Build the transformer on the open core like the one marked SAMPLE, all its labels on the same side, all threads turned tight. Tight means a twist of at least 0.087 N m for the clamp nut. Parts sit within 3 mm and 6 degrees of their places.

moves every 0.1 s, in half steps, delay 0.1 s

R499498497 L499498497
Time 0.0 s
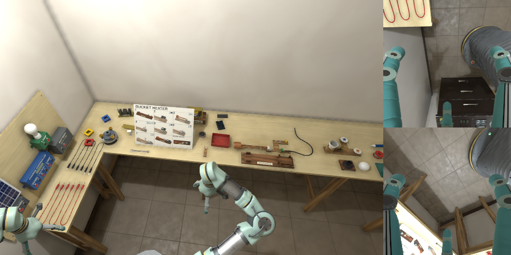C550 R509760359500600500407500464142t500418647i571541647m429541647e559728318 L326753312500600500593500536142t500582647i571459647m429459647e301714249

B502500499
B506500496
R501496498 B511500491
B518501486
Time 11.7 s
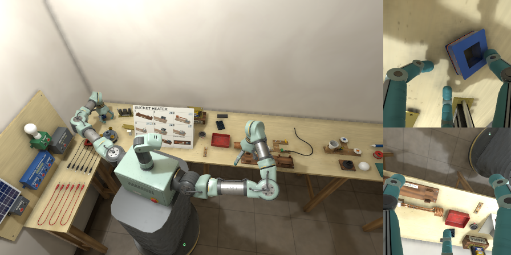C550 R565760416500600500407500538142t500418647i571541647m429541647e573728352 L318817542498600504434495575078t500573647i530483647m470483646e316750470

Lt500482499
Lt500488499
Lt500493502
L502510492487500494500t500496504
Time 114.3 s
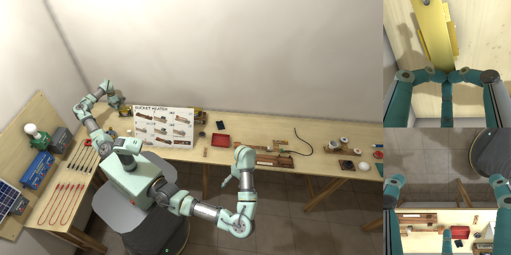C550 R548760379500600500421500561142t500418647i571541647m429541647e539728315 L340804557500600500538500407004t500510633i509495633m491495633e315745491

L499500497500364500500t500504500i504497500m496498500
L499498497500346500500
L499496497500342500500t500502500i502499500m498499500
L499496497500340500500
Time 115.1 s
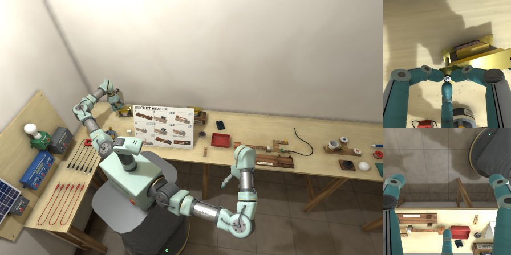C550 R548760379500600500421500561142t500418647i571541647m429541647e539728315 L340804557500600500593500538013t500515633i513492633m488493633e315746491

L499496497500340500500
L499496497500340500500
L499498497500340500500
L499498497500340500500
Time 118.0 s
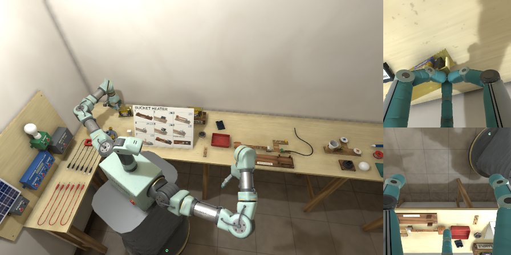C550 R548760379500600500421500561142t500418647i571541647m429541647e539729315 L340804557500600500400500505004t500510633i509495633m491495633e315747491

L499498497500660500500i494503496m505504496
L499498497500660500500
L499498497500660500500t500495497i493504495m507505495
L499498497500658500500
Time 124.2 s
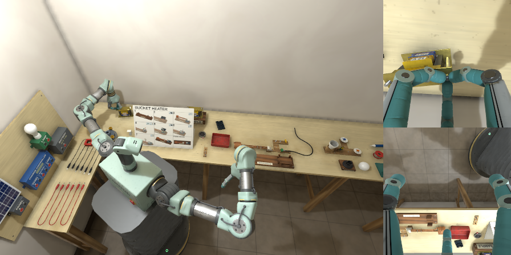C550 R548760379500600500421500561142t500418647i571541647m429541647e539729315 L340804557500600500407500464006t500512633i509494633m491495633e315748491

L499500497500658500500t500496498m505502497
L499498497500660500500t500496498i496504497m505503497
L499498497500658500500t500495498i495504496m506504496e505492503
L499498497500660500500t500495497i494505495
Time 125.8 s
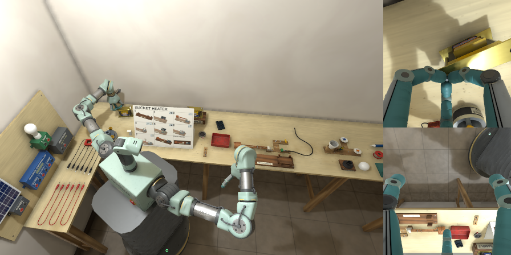C550 R548760379500600500421500561142t500418647i571541647m429541647e539729315 L340805556500600500600500504005t500510632i510495632m492494632e314746490

L500500500500658500500
L500500500500658500500
L500498500500652500500
L500498500501612498500i490504493m507507494
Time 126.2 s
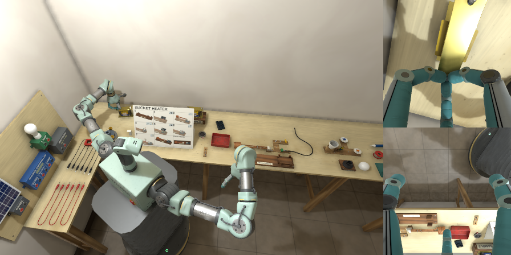C550 R548760379500600500421500561142t500418647i571541647m429541647e539729315 L339805557500600500568500427005t500510632i510495632m492494632e315745491

hold
hold
L501498498500506500500
hold
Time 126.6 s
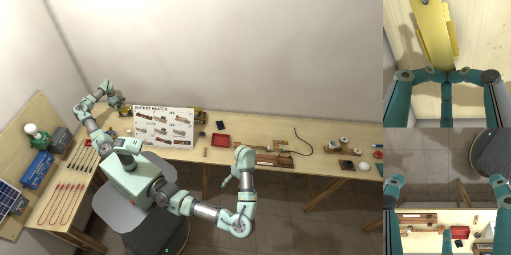C550 R548760379500600500421500561142t500418647i571541647m429541647e539729315 L339805557501600500536500407005t500511632i510495632m492494632e315745491

hold
Lt500497498i495502496m503504497
L501498498500490500500t500501500i500501500m501500500
L501498498500452500500t500502500i501499500m499499500
L501498498500406500500t500503500i503498500m497498500e504494502
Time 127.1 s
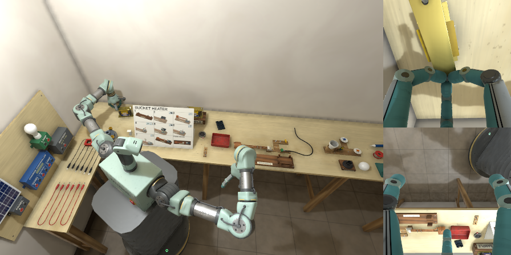C550 R548760379500600500421500561142t500418647i571541647m429541647e539729315 L340805557500600500537500407005t500511632i510496632m492494632e315745491

L501498498500370500500t500503500
L501498498500354500500
L499498497500350500500m498500500
L499498497500348500500
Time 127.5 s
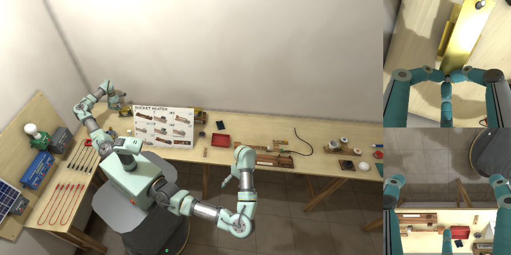C550 R548760379500600500421500561142t500418647i571541647m429541647e539728315 L340805557500600500586500450011t500514632i512494632m489492632e315745491

L499498497500346500500
L499496497500346500500i500499500m499500500
L499496497500346500500
L499496497500354500500
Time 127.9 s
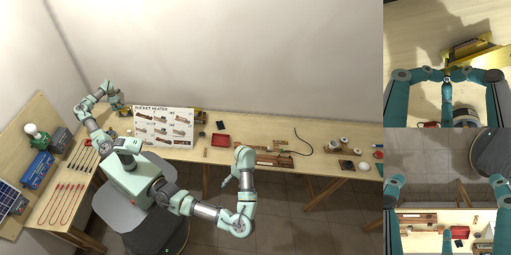C550 R548760379500600500421500561142t500418647i571541647m429541647e539729315 L340805557500600500595500530012t500514632i512493632m488493632e315746491

L499496497500394500500
L501498498500438500500
hold
hold
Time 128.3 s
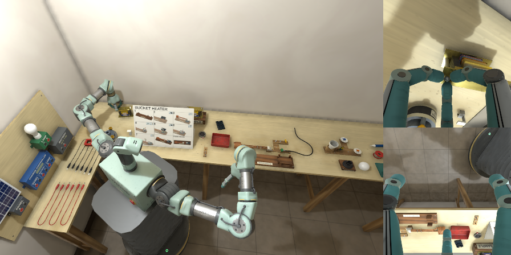C550 R548760379500600500421500561142t500418647i571541647m429541647e539729315 L340805557500600500564500577012t500514632i512493632m488493632e315747491

hold
L499496497
L499496497500504500500t500495500i496502500m504502500
L499496497500506500500
L498496499500530500500i496502500m504503500
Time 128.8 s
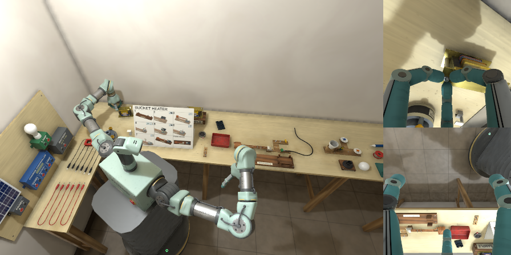C550 R548760379500600500421500561142t500418647i571541647m429541647e539729315 L340805557500600500564500577009t500512632i511493632m489493632e315747491

L498498499500568500500i496503500m504503500
L498498499502606501500i498501499m501501499e503492499
L499498497502628501500t500497498i496503496m505502496
L499500497502636501500
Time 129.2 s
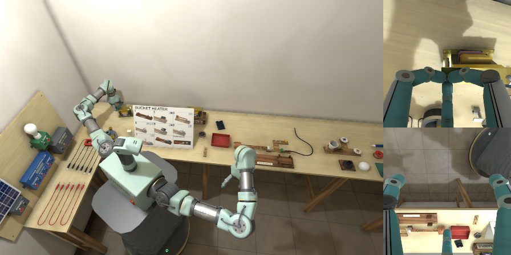C550 R548760379500600500421500561142t500418647i571541647m429541647e539729315 L340804557500600500587500550005t500510633i509494633m490495633e315746491

L499500497500638500500
L498498499500638500500m505503496
L498498499500638500500t500496498i495503496m506504496
L498498499500638500500t500496497i494504495m506504495
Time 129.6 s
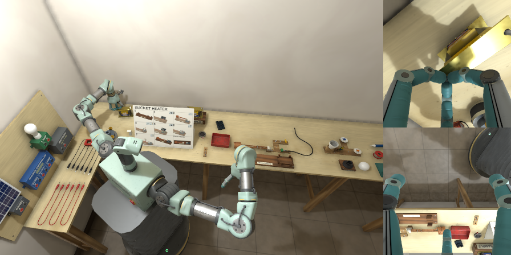C550 R548760379500600500421500561142t500418647i571541647m429541647e539728315 L340805557500600500597500477005t500510632i509495632m491494632e314746491

L498498499500640500500
L498498499500616500500t500495496i492504495m508505494
L498498499500576500500
hold
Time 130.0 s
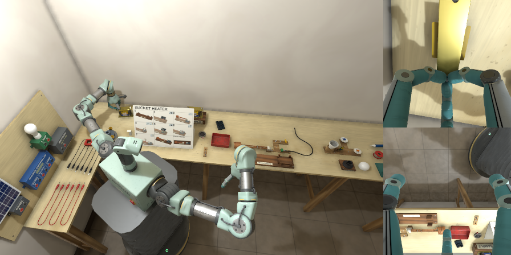C550 R548760379500600500421500561142t500418647i571541647m429541647e539728315 L340805557500600500559500419005t500510632i509495632m491495632e315746491

L498498499500512500500
hold
hold
Lt500495497i494503496m506504496
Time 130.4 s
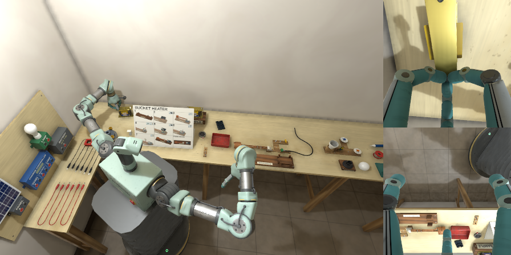C550 R548760379500600500421500561142t500418647i571541647m429541647e539728315 L340805557500600500551500414005t500510632i509495632m491495632e315746491

L499498497500490500500t500498499i498501499m502501499
L499498497500450500500t500501500i501500500m499500500
L499498497500402500500t500502500i502499500m498499500e504494502
L501498498500364500500t500504500i503498500m497498500
L501498498500348500500t500503500
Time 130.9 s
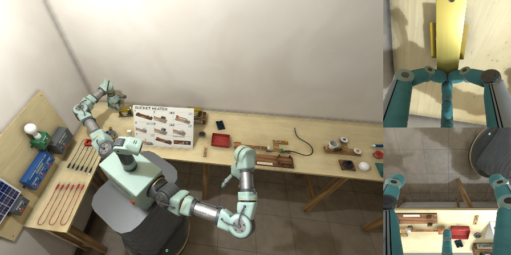C550 R548760379500600500421500561142t500418647i571541647m429541647e539728315 L340805557500600500567500425006t500511632i510495632m491495632e315746491

L501498498501342498500m498499500
L499498497501340498500
L499496497500340500500
L499496497500340500500i500499500
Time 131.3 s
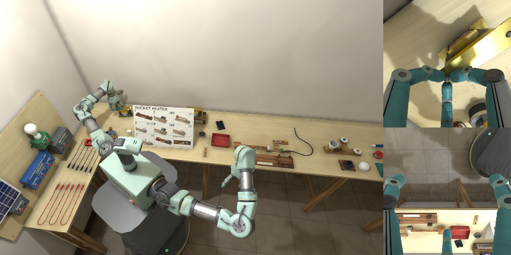C550 R548760379500600500421500561142t500418647i571541647m429541647e539729315 L340805557500600500600500500012t500514632i512494632m488493632e314746491

L499496497498340499500
L501496498500340500500
L499496497500340500500
L499498497500340500500
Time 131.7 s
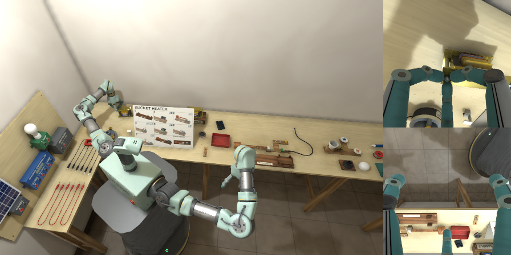C550 R548760379500600500421500561142t500418647i571541647m429541647e539729315 L340805557501600500564500577012t500514632i512493632m488493632e314747491

L499498497500340500500e504494500
L501498498500340500500
L501496498500342500500
L500496500500340500500
